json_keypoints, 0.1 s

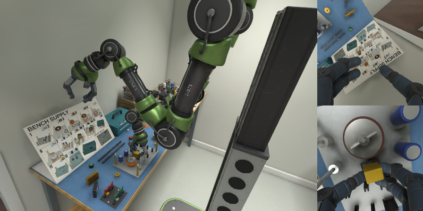R 383 44 838, 7 2 -100, 99 -14 7, 14, tips 0 -13 141, 12 23 147, -12 13 144. L 533 268 1242, 37 4 -93, 64 71 29, 31, tips 0 25 145, 12 -23 146, -12 -23 146. Base. Camera -1 706 1556, 35 -82 -46, -89 -44 9
{"right": {"points": [375.0, 41.0, 957.6, 366.4, 45.9, 836.8, 400.5, 41.1, 839.1], "thumb": [0.0, -13.4, 140.6], "index": [11.5, 22.9, 146.5], "middle": [-11.5, 13.4, 144.0]}, "left": {"points": [488.9, 263.1, 1353.7, 549.8, 286.0, 1249.7, 517.2, 249.9, 1235.1], "thumb": [0.0, 24.5, 145.1], "index": [11.5, -23.4, 146.4], "middle": [-11.5, -23.3, 146.2]}, "base": [0.0, 0.0, 0.000]}

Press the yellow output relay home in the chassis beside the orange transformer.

{"right": {"points": [373.6, 40.7, 946.2, 371.4, 44.5, 825.9, 391.3, 41.8, 827.1], "thumb": [0.0, 14.9, 124.8], "index": [11.5, -9.4, 133.0], "middle": [-11.5, -7.7, 134.1]}, "left": {"points": [489.9, 263.7, 1353.5, 550.6, 286.5, 1249.4, 518.1, 250.6, 1234.9], "thumb": [0.0, 24.8, 145.0], "index": [11.5, -23.0, 146.3], "middle": [-11.5, -23.4, 146.1]}, "base": [0.0, 0.1, 0.000]}
